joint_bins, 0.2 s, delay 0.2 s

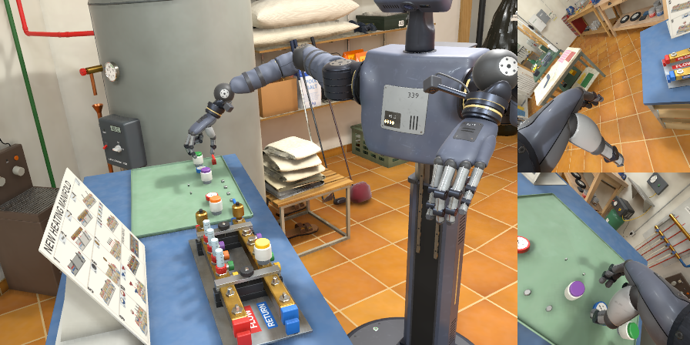R joints 83 126 -102 93 105 -36 -17, 228 -715 105, 1 1 -100, 91 -41 0, 49, tips 15 14 124, 24 78 125, 6 79 125, -10 40 66, -22 39 59. L joints 81 68 -55 119 72 -91 46, 500 300 307, 0 0 -100, -100 0 0, 96, tips 15 12 123, 21 -106 124, 4 -106 125, -13 -107 122, -28 -104 102. Torso joints 736. Base. Camera 1231 609 682, -64 -67 -38, -70 71 -8

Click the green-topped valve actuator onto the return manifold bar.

147 120 119 88 144 114 97 131 128 128 128 128 128 128 128 128 128 128 128 128 128 128 128 128 128 128 128 128 128 128 255 128 128 128 128 128 128 128 128 128 128 128 128 128 128 128 128 128 128 128
